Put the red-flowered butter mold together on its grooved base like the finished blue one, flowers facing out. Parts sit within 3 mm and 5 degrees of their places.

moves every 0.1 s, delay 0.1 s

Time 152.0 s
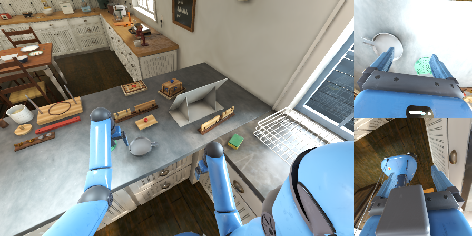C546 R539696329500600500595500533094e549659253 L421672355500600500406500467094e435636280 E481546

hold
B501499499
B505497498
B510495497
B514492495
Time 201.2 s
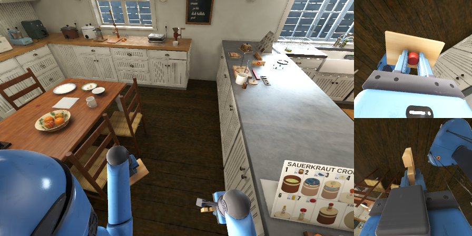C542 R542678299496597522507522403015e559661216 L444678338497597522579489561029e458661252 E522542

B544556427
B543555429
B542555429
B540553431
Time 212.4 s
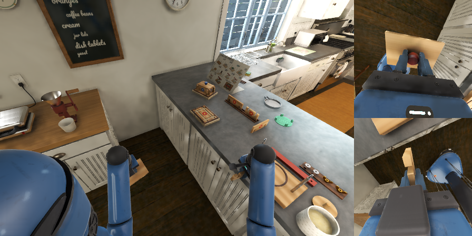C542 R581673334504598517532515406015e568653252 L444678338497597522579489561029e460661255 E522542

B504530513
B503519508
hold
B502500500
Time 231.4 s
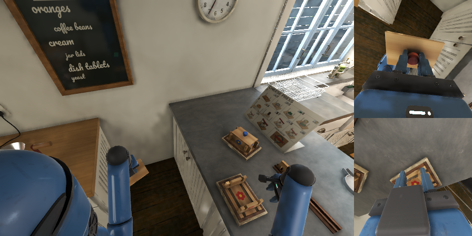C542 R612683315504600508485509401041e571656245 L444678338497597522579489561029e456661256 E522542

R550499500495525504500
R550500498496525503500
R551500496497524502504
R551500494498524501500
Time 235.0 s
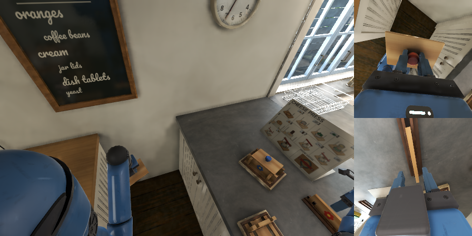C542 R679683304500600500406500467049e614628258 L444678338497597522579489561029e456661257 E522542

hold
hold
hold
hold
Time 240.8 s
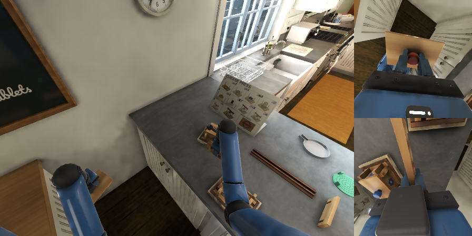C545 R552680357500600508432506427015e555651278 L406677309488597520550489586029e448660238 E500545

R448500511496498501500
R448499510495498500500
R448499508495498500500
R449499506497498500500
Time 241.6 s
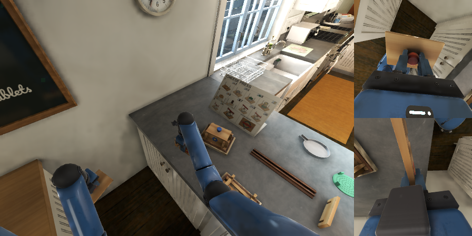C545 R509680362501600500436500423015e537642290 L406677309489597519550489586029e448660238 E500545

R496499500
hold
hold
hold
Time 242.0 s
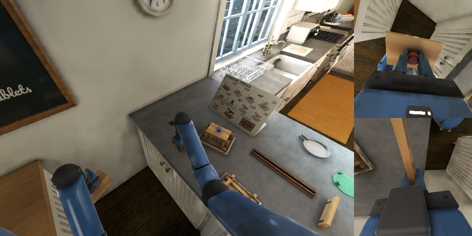C545 R507680362500600500436500423015e535641291 L406677309489597520550489586029e448660238 E500545

B496497498
B488492494
B478485490
B470480486
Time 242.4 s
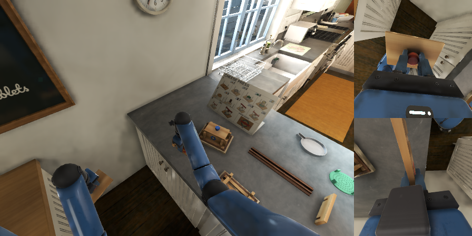C545 R508680362500600499436500423015e536641290 L407677308489598519550489586029e449660237 E500545

B464476482
B459473480
B455470478
B454470478
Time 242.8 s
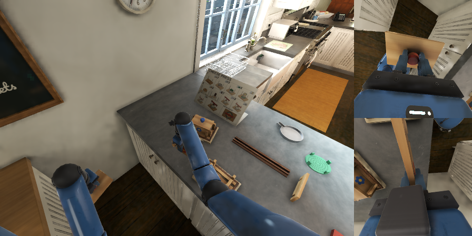C545 R507680363500600500436500423015e533641294 L406677309488597519550489586029e446660240 E500545

B455470478
B457471478
B460473480
B465477483
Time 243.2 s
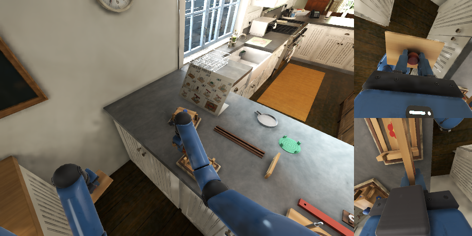C545 R507680363500600500436500423015e533641293 L406677309489597520550489586029e446660240 E500545

B472481486
B480486490
B488492494
hold
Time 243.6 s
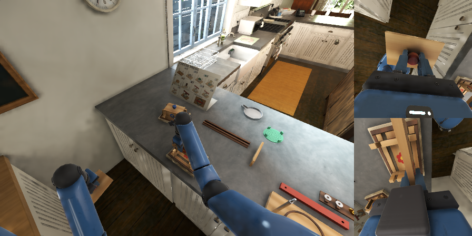C545 R506679363499600500436500423015e534641293 L406676310488597520550489586029e447660240 E500545

hold
hold
hold
hold
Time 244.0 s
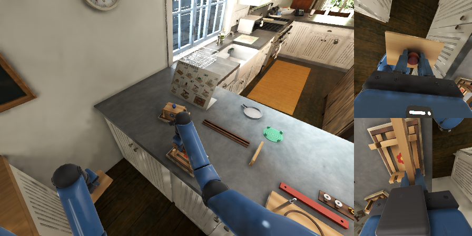C545 R507680362500600500436500423015e536641290 L407677309489597519550489586029e449660237 E500545

hold
hold
hold
hold
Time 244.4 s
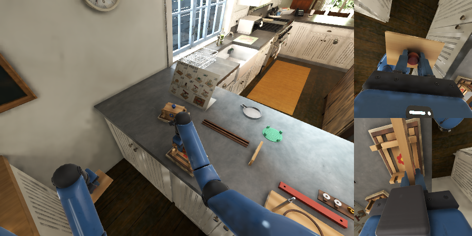C545 R507680363500600500436500423015e535641291 L406677309488597520550489586029e448660239 E500545

hold
R499503503
R498505504
R498504502
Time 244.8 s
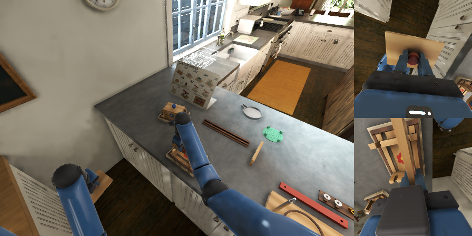C545 R507681363500600500436500423015e535641291 L406677309489597519550489586029e448660238 E500545

R499501501
hold
hold
R501501499
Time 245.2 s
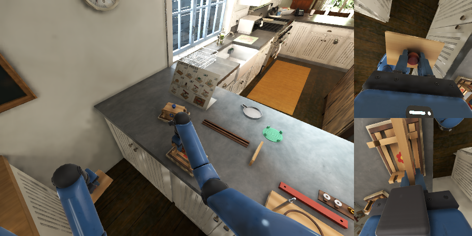C545 R506682364500600500436500423015e535640292 L406677309489597520550489586029e448660238 E500545

R501504499
R501507499
R501509498
R500511499
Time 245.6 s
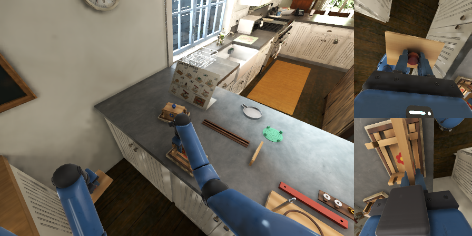C545 R506684364500600500436500423015e535641291 L406677309489597520550489586029e448660238 E500545

R500512500
R500511500
R500509499
R500506499
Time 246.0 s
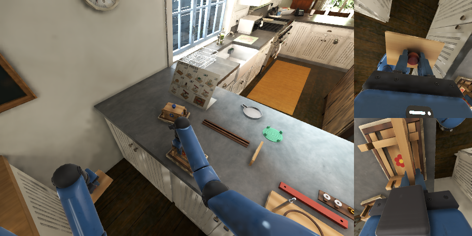C545 R506689364500600500436500423015e536641290 L406677309489597520550489586029e448660238 E500545

R500503500
hold
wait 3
R501499499
hold
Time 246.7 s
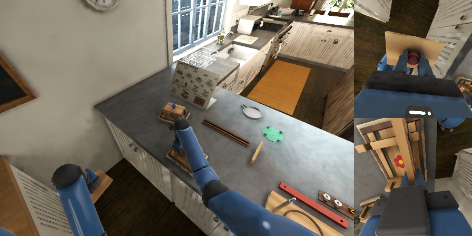C545 R506691364500600500436500423015e536642290 L406677309489597520550489586029e448660238 E500545

hold
hold
R500501499
R500503499
R500506500
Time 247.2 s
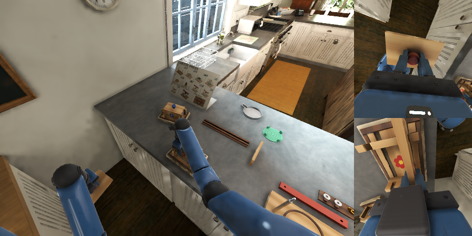C545 R506691364500600500436500423015e536642290 L406677309489597520550489586029e448660238 E500545

R500508500
R500510499
R500512499
R500511500
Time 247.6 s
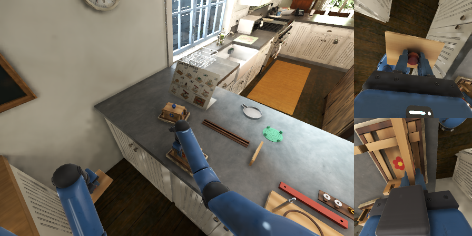C545 R506695363500600500436500423015e536642289 L406677309489597520550489586029e448660238 E500545

R500509500
R500507500
R500506499
R500504499
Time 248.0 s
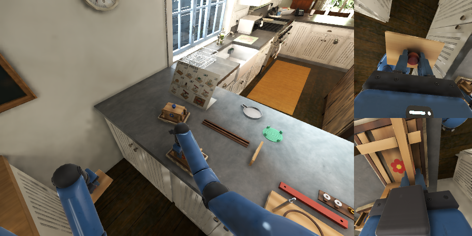C545 R506699364500600500436500423015e536642289 L406677309489597520550489586029e448660238 E500545

R500503500
R500503500500499500500
hold
hold
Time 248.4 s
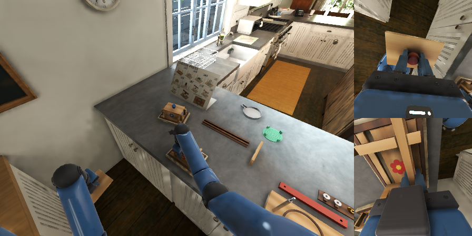C545 R506700364500600500437500423015e536642290 L406677309489597520550489586029e448660239 E500545

R500503500500500500518
R500501499
R500493499
R500482500
R500468500
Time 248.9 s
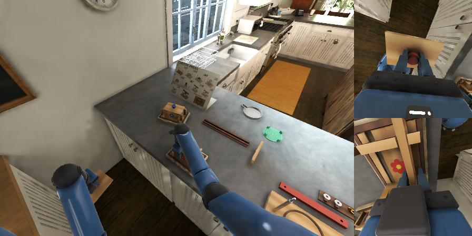C545 R506698363500600500437500423033e536643289 L406677309489597519550489586029e448660238 E500545

R502461501499499500500
R513467506499494500500
R525477512500489500503
R535489516500486500500
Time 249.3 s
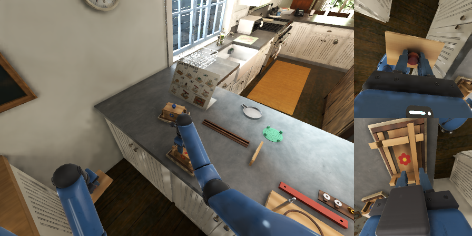C545 R510683366500600500442500419036e536641292 L406677309489597520550489586029e448660238 E500545

R541497517500483500500
R543500516500482500500
R544499515500482500503
R544499513500482499500
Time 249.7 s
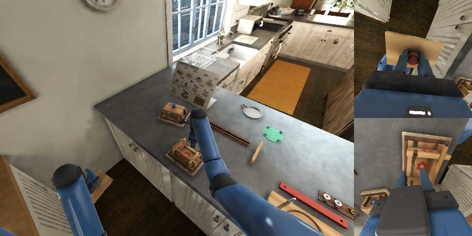C545 R528682373500600500464500407039e543639295 L406677309489597520550489586029e448660238 E500545

R545500511500482499500
R545500509500482500500
R546499508500482500500
R547499506500482500500
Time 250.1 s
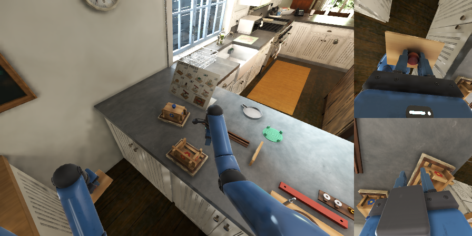C545 R548681378500600500492500400039e551637299 L406677309489597520550489586029e448660238 E500545

R547500504500482500504
R547500503501483500500
R547499501501483500505
R548499499500482499500
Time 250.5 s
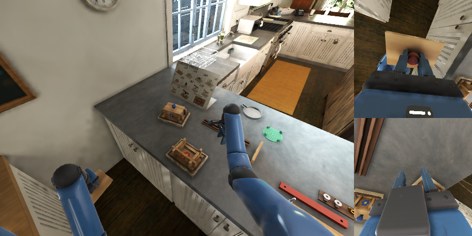C545 R569682380500600500519500402044e560635301 L406677309489597520550489586029e448660238 E500545

R548500497500482499500
R548500495500482500500
R548499494500482500503
R548499492500482500500
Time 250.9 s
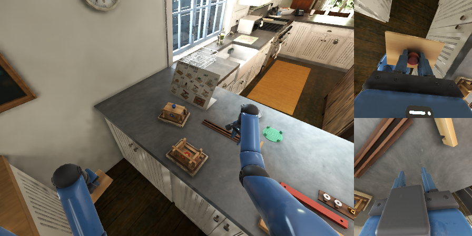C545 R590681379500600500545500411047e570633302 L406677309489597520550489586029e448660238 E500545

R548499490500482500500
R547500488500482499500
R544499487500483499500
R538499488500486500500
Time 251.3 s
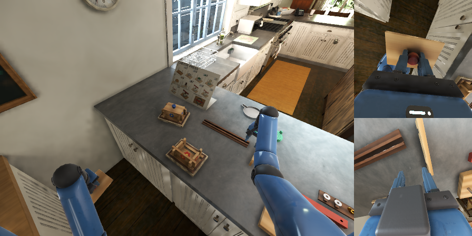C545 R611682374500600500568500427047e580631301 L406677309489597520550489586029e448660238 E500545

R529500490500489500503
R516500494500494500500
R505499498500498499500
hold
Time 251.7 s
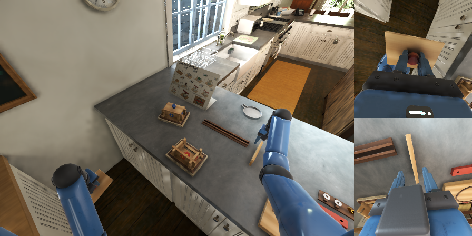C545 R622681371500600500577500436050e586629300 L406677309489597520550489586029e448660238 E500545

hold
hold
hold
hold
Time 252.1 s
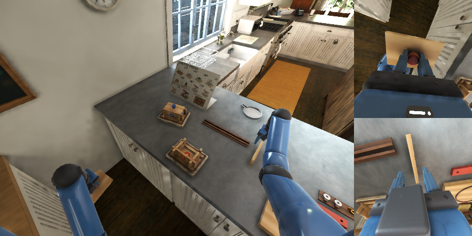C545 R622681371500600500577499437050e586630300 L406677309489597520550489586029e448660238 E500545

R499508497500500500497
R497518494501500501494
R495528491
R494533490500500500487
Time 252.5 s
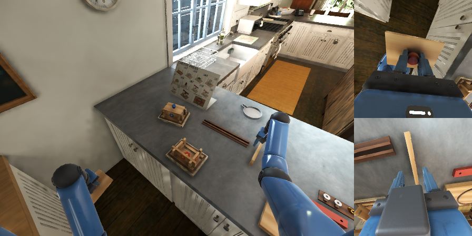C545 R621687369500600500577500437050e586631298 L406677309489597520550489586029e448660238 E500545

R495533493
R498530496500500500481
R499525498
R500520500
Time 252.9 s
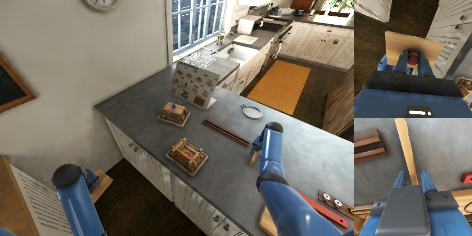C545 R619701366500600500577500437035e584635296 L406677309489597520550489586029e448660238 E500545

R500511500
hold
hold
R500499500500500500468
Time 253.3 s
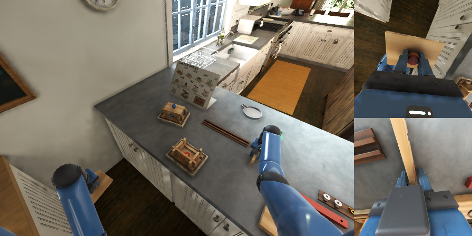C545 R619705366500600500577500437031e584634296 L406677309489597520550489586029e448660238 E500545

hold
hold
hold
hold
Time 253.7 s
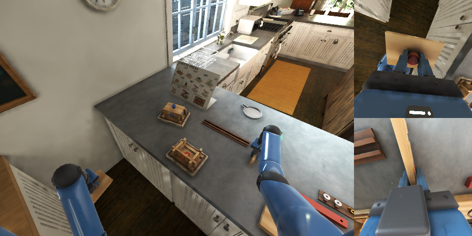C545 R619705367500600500577500437016e584634296 L406677309489597520550489586029e448660238 E500545

hold
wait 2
R500490500
R500479499
R500469499501500499500
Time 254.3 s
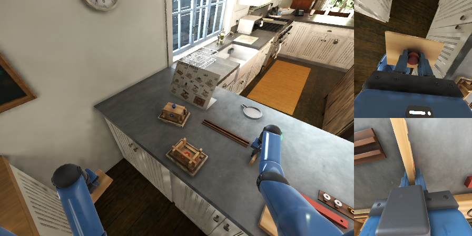C545 R619704367500600500577500437015e584634296 L406677309489597520550489586029e448660238 E500545

R499462499
R494458502500497500500
R487460505499493500500
R473472510499487500500
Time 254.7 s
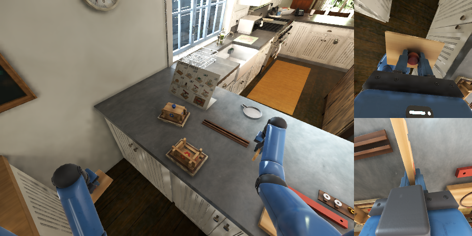C545 R618688367501600501579500438015e583636295 L406677309489597520550489586029e448660238 E500545

R460486514500481500500
R452495514500478500500
R450498513500477500500
R450499511500476500500
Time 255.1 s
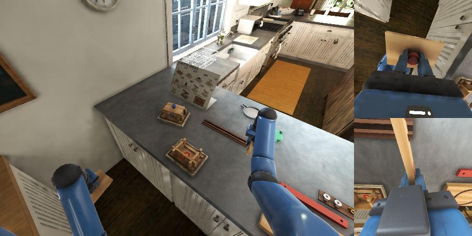C545 R602680372501600501592500461015e576636297 L406677309488597519550489586029e448660238 E500545

R450500508500476501500
R450500506500476501500
R449499504500476500500
R449499502500477500500
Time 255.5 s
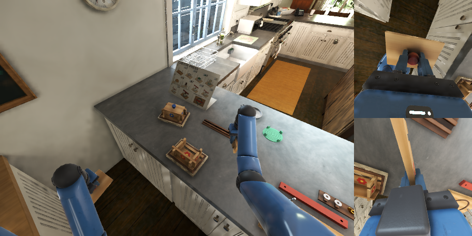C545 R580680376500600501600500497015e566637298 L406677309489597519550489586029e448660238 E500545

R449500501500477500500
R449500498500476500500
R449500496500476500500
R449499493500476501500
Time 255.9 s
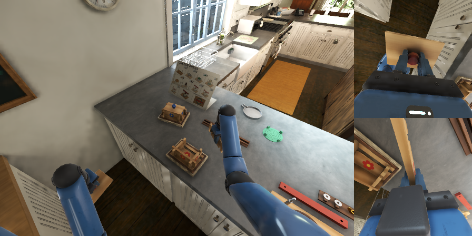C545 R557680376501600501594499533015e556639297 L406677309489597519550489586029e448660238 E500545

R450499491500476501500
R453500490500476500500
R457500490500478500500
R468503492500485500500
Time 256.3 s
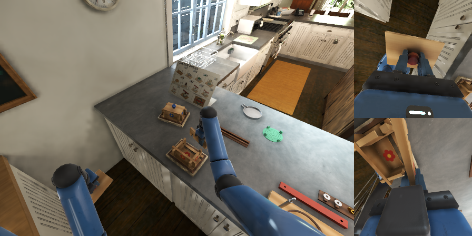C545 R535680372501600501575499566015e547640295 L406677309489597519550489586029e448660238 E500545

R481505494500491500500
R492504497500495501500
R498501499
hold
